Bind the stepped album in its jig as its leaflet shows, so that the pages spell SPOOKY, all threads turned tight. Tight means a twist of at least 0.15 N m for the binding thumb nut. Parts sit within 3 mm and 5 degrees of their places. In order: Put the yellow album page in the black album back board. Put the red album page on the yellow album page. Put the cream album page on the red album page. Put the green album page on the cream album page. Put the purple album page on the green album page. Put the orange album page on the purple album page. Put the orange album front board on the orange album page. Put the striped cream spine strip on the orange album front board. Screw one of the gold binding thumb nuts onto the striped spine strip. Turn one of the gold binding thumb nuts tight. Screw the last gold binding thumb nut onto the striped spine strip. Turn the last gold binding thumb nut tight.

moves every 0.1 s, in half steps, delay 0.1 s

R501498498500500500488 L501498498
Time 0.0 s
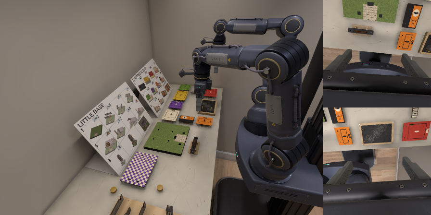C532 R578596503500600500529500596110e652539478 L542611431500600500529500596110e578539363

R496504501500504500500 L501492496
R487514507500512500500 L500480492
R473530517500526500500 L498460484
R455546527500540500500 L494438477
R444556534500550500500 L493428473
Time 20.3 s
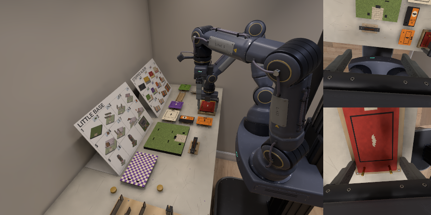C532 R567661492499600500595501468098e620545495 L540591424500600500529500596110e581538357

R502490500
R500474500
R486456495
R458444488
R431454478
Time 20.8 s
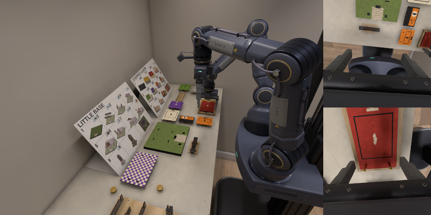C532 R565656492499600500595501468098e623543494 L540591424500600500529500596110e581538357

R409478473e433520512
R398494469
R394500468500500500500
R396498469
R396498469
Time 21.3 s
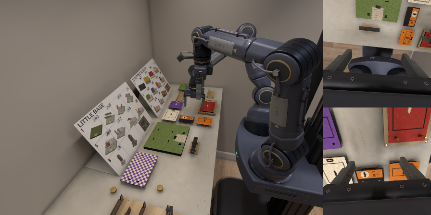C532 R541650485500600500595500468098e606548495 L540591424500600500529500596110e581538357

R394498468
R394500470
R403506472
R418514476e430550484
R442520483
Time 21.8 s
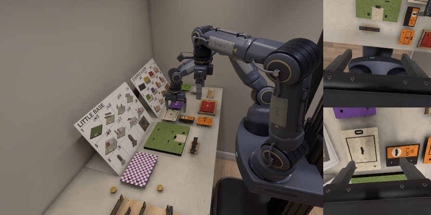C532 R513650477500600500595500468098e583559490 L540591424500600500529500596110e581538357

R473524492
R493518498
R500510500
R502502500
hold
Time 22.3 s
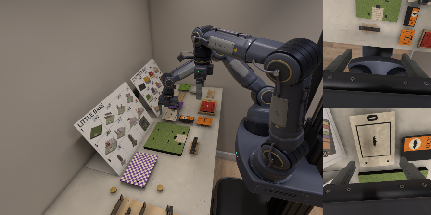C532 R505656475500600500595500468098e576566489 L540591424500600500529500596110e581538357

hold
R500512500500498500500
R500524502
R500530502
R502524500
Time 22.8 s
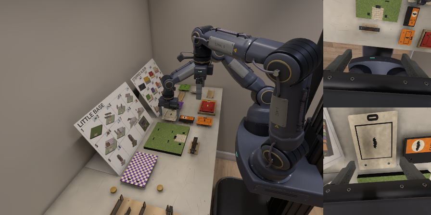C532 R504659475500600500595500469098e575567489 L540591424500600500529500596110e581538357

R502514500
hold
hold
hold
R502498500502500500490
hold
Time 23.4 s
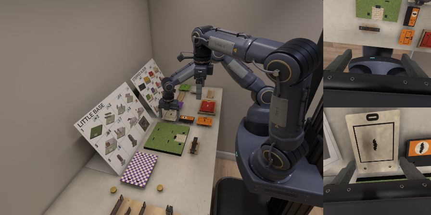C532 R504662475500600500595500469098e573568489 L540591424500600500529500596110e581538357

R501498498500500500500
hold
R502498500
hold
hold
hold
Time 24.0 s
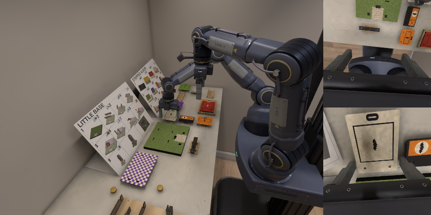C532 R504662475500600500595500469090e573568489 L540591424500600500529500596110e581538357

R502490500
R502476500
R504454499
R511428502
R533428509
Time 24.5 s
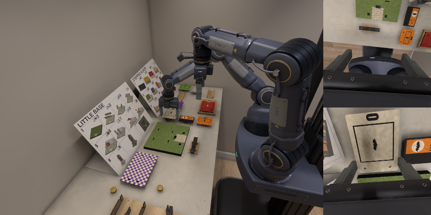C532 R505657475500600500595500469090e575566489 L540591424500600500529500596110e581538357

R566452519
R591478527e575456529
R598492530
R600498531
R600500529
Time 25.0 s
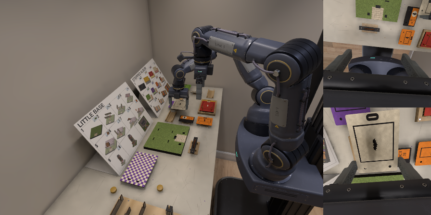C532 R522646481500600500595500469090e593554493 L540591424500600500529500596110e581538357

R600498529
R598498530
R600498529
R600500529
R593498529500498500500
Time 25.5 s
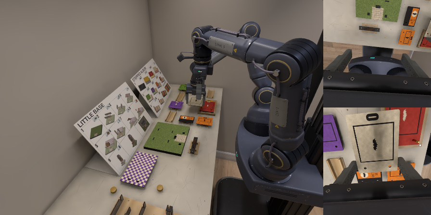C532 R549646489500600500595500469090e615545495 L540591424500600500529500596110e581538357

R582498525
R561502516
R533510509
R515512503
hold
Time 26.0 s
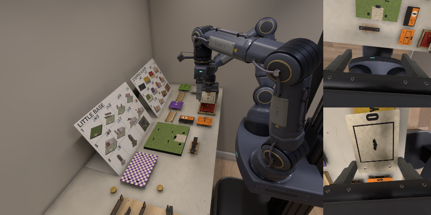C532 R567647495499600500595501470090e631542492 L540591424500600500529500596110e581538357

hold
hold
R498502490500502500493
R494508483
R494514485500502500500
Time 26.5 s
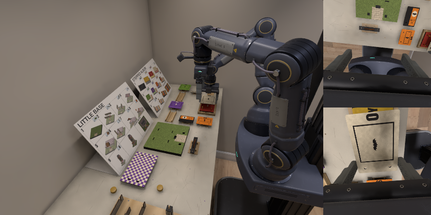C532 R568648495500600500595500469090e630542492 L540591424500600500529500596110e581538357

R498516492500502500504
R500516498
R500514500
R502516500
R501516498
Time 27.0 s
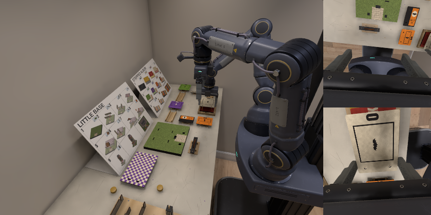C532 R566653493500600500595500468089e626543493 L540591424500600500529500596110e581538357

R501518498
R502520500
R502522500
R502518500
R502510500
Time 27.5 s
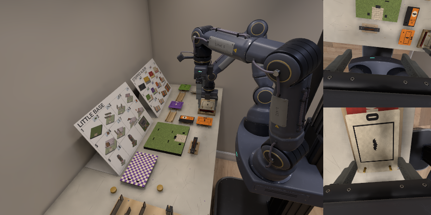C532 R566658493500600500595500468089e622544495 L540591424500600500529500596110e581538357

hold
hold
R501498498
R501498498500500500510
R501498498500500500509
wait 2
